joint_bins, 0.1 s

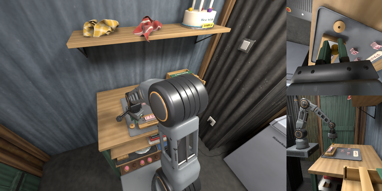R joints -7 12 124 0 44 -113, 420 44 949, 1 0 -100, 87 50 1, 21. Torso joints 489. Base. Camera 18 138 1523, 69 -25 -67, -34 -94 0

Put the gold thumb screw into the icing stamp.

135 128 128 128 128 121 29 128 128 128 128
